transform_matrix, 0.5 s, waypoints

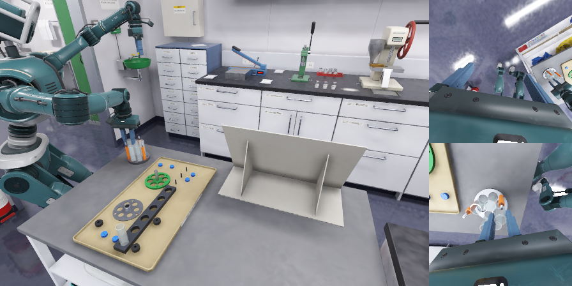R 380 -201 91, -1 0 -100, -89 45 1, 23. L 531 233 405, 0 0 -100, 0 -100 0, 110. Base. Camera 388 -1202 592, 33 81 -49, 92 -38 -2
right matrix: -0.447 -0.894 -0.007 0.380 -0.894 0.447 0.000 -0.201 0.004 0.006 -1.000 0.091; gripper: 0.023
left matrix: 1.000 0.001 0.000 0.531 0.001 -1.000 0.000 0.233 0.000 0.000 -1.000 0.405; gripper: 0.110
base: 0.000 0.000 0.000

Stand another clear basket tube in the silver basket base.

right matrix: -0.447 -0.894 -0.005 0.380 -0.894 0.447 0.000 -0.201 0.002 0.004 -1.000 0.074; gripper: 0.017
left matrix: 1.000 0.002 0.000 0.530 0.002 -1.000 0.000 0.233 0.000 0.000 -1.000 0.405
